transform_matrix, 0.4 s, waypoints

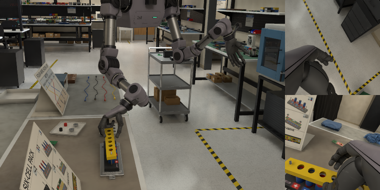R 387 -512 117, 24 -28 -93, -59 -80 9, 40, tips 15 20 124, 23 74 125, 5 74 125, -11 40 66, -27 38 59. L 526 349 388, 81 -4 -58, 45 -61 66, 96, tips 15 12 123, 26 -105 124, 5 -106 125, -16 -106 122, -40 -102 103. Base. Camera 1371 -1272 672, -69 67 -29, 69 72 2
right matrix: 0.770 -0.591 0.240 0.387 -0.528 -0.802 -0.280 -0.512 0.358 0.089 -0.930 0.117; gripper: 0.040; thumb: 0.015 0.020 0.124; index: 0.023 0.074 0.125; middle: 0.005 0.074 0.125; ring: -0.011 0.040 0.066; little: -0.027 0.038 0.059
left matrix: 0.381 0.445 0.810 0.526 0.794 -0.606 -0.040 0.349 0.473 0.659 -0.585 0.388; gripper: 0.096; thumb: 0.015 0.012 0.123; index: 0.026 -0.105 0.124; middle: 0.005 -0.106 0.125; ring: -0.016 -0.106 0.122; little: -0.040 -0.102 0.103
base: 0.000 0.000 0.000

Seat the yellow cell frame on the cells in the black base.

right matrix: 0.800 -0.578 0.159 0.387 -0.581 -0.813 -0.035 -0.519 0.150 -0.065 -0.987 0.117; gripper: 0.054; thumb: 0.015 0.012 0.124; index: 0.024 0.081 0.125; middle: 0.005 0.082 0.125; little: -0.027 0.038 0.060
left matrix: 0.381 0.445 0.810 0.526 0.794 -0.607 -0.040 0.349 0.474 0.659 -0.585 0.388
